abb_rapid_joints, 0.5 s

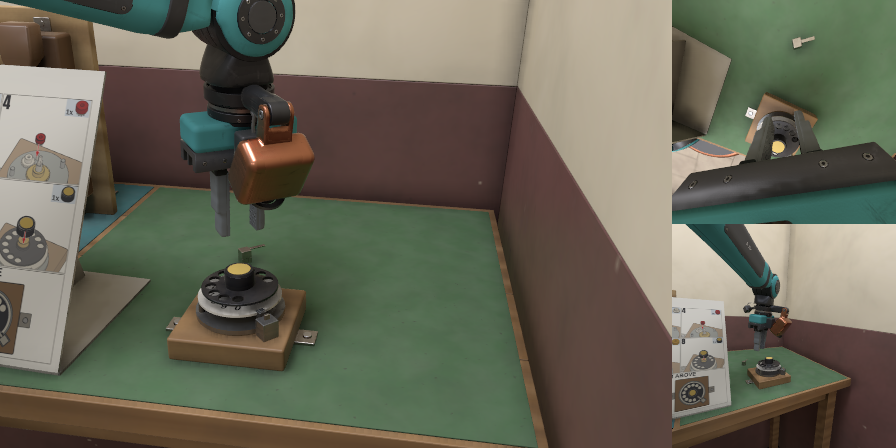R joints 56 -12 117 4 75 95, 337 -376 910, 6 4 -100, 47 -88 -1, 29. Camera -291 -452 1189, 91 -4 -41, -4 -100 2
MoveAbsJ [55.6,-11.6,116.7,4.3,74.9,95.1], vmax, fine, tool0;
g_MoveTo 29.3;

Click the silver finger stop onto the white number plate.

MoveAbsJ [49.8,-4.0,113.1,7.5,78.6,42.2], vmax, fine, tool0;
